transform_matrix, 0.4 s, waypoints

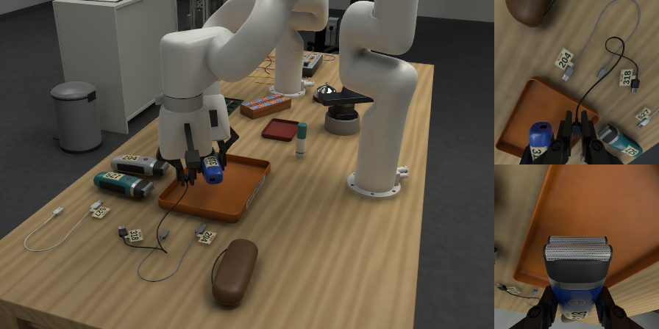R 446 262 78, 0 35 -94, -100 -1 0, 46. L 514 372 118, 0 -3 -100, 100 1 0, 12. Camera 629 1288 632, -23 -85 -47, -97 25 2
right matrix: 0.006 -1.000 -0.001 0.446 -0.938 -0.006 0.346 0.262 -0.346 -0.001 -0.938 0.078; gripper: 0.046
left matrix: -0.006 1.000 0.000 0.514 0.999 0.006 -0.035 0.372 -0.035 0.000 -0.999 0.118; gripper: 0.012

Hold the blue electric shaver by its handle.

right matrix: 0.006 -1.000 -0.001 0.446 -0.938 -0.005 0.346 0.262 -0.346 -0.001 -0.938 0.080; gripper: 0.037
left matrix: -0.007 1.000 0.001 0.458 0.999 0.007 -0.034 0.370 -0.034 0.001 -0.999 0.092; gripper: 0.000
